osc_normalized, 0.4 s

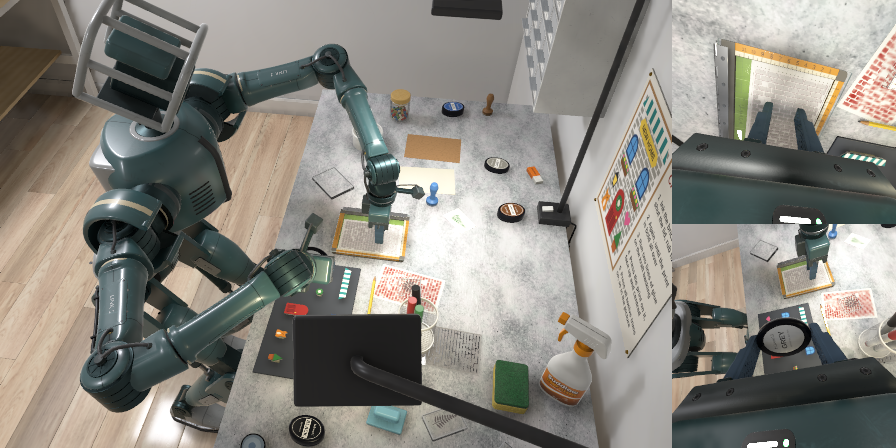R 392 -177 212, -1 70 -71, 100 0 0, 69. L 498 88 27, 1 0 -100, 2 -100 0, 31. Base. Camera 590 -864 1086, -14 67 -73, 98 19 -2

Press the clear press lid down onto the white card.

[0.000, 0.000, 0.000, 0.000, 0.000, 0.000, -0.13, 0.034, -0.002, 0.129, 0.000, -0.003, -0.001, -0.28, 0.000, 0.000, 0.000]
